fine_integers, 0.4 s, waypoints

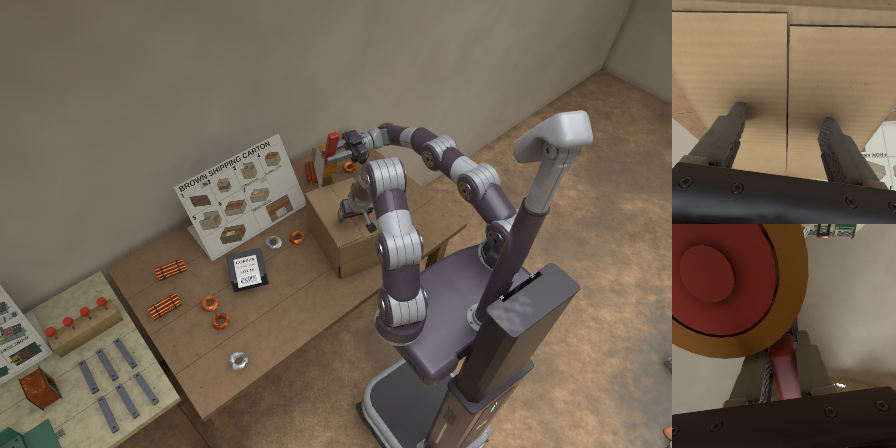R 652 12 331, 15 99 -2, -96 14 -25, 26. L 478 34 210, 36 -12 -92, 31 95 0, 74. Base. Camera -360 666 1494, 51 -35 -78, -57 -82 -1
65216,1248,33090,-12416,11145,9018,2639,47850,3430,20960,4388,27196,-846,7350,0,0,0

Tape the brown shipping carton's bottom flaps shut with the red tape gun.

64561,1370,33153,-12376,11210,9137,1471,47687,3604,20199,4214,27361,-835,7476,-1,58,-6
